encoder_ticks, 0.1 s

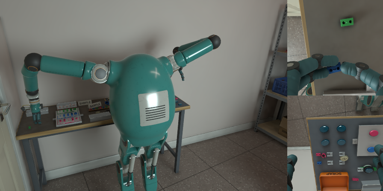R joints 72 127 -70 137 105 -69 -62, 251 -422 221, 0 -1 -100, 0 100 -1, 126, tips 0 -75 146, 12 74 147, -12 74 147. L joints -3 109 -34 95 -67 41 -15, 262 614 40, 2 0 -100, 100 -9 2, 10, tips 0 17 130, 12 -3 130, -12 -17 132. Torso joints 470. Base. Camera -1089 453 722, 85 -37 -38, -40 -92 1
2868,3494,1246,3610,3246,1260,1346,126,0,-75,146,12,74,147,-12,74,147,2016,3287,1663,3128,1283,2519,1879,10,0,17,130,12,-3,130,-12,-17,132,470,0,0,2048

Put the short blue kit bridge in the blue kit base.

2868,3493,1247,3611,3246,1260,1347,126,0,-75,146,12,74,147,-12,74,147,2057,3275,1696,3180,1197,2573,1950,0,0,14,129,12,-3,130,-12,-12,130,470,0,0,2048
